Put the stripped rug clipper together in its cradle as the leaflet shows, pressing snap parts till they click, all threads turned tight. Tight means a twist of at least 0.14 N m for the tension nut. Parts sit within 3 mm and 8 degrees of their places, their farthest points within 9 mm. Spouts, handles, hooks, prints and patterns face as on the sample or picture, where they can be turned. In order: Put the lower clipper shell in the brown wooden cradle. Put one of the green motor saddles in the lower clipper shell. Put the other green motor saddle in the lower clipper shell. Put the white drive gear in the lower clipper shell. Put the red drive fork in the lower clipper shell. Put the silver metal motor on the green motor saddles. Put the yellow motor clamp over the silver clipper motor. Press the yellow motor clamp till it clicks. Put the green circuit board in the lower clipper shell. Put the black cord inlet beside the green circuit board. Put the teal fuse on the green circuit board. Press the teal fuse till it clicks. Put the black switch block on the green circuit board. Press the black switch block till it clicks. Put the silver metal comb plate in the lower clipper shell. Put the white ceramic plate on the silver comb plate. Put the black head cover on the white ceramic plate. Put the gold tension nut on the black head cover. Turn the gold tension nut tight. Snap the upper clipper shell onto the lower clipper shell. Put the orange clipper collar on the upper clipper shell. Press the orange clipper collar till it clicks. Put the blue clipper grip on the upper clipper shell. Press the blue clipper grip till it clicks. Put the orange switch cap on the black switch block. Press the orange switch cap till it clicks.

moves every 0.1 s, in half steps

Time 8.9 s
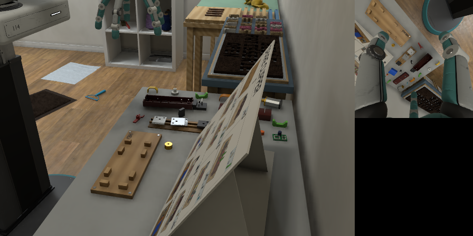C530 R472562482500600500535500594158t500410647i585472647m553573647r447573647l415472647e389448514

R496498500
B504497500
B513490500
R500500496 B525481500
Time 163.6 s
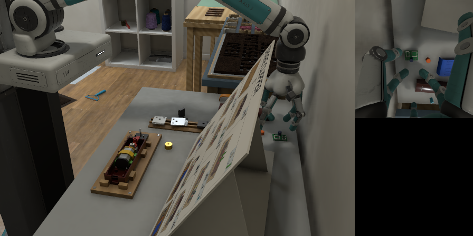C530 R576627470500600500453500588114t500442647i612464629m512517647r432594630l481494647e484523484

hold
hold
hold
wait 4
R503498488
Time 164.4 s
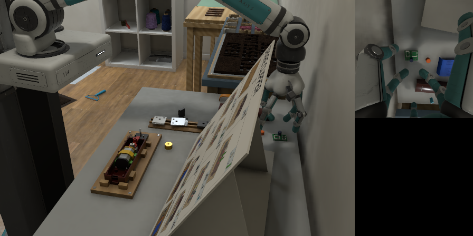C530 R576627470500600500453500588117t500437647i612464629m512517647r432594630l481494647e484523484

R507498481
R505498484
hold
hold
hold
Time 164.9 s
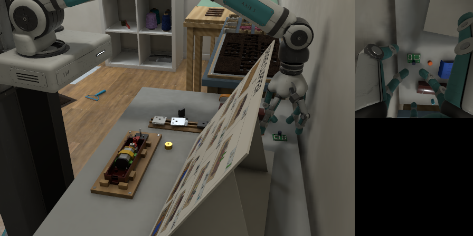C530 R578627467500600500453500588117t500437647i612464629m512517647r432594630l481494647e485525483

R498514500
R498528500
R498534500
R498528500
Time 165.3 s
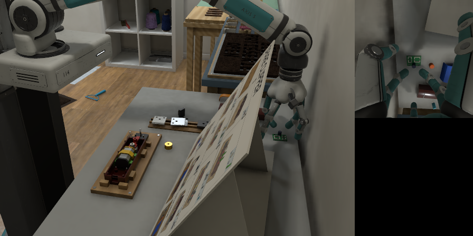C530 R578632467500600500453500588117t500437647i612464629m512517647r432594630l481494647e486528483

R496524500
R496518500
R498508500
hold
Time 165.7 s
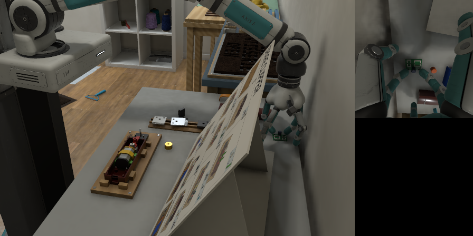C530 R578637468500600500453500588117t500437647i612464629m512517647r432594630l481494647e486530483

hold
R496498498
Rm498497500l503501500
hold
Rl503501500
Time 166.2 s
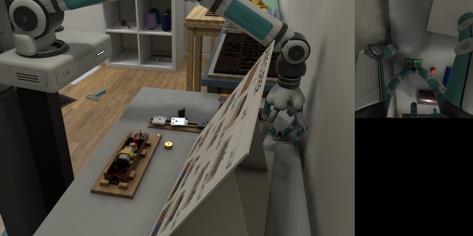C530 R578637467500600500453500588116t500437647i612464629m511515647r432594630l482494647e486530483

Rm498497500l503501500
Rl503501500
Rm498497500l503501500
Rl503501500
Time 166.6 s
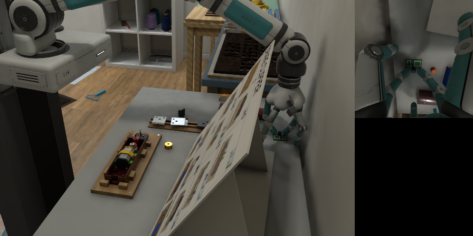C530 R578637467500600500453500588114t500437647i612464629m509512647r432594630l486495647e486530483

Rm498497500l503501500
Rl503501500
Rm498497500l503501500
hold
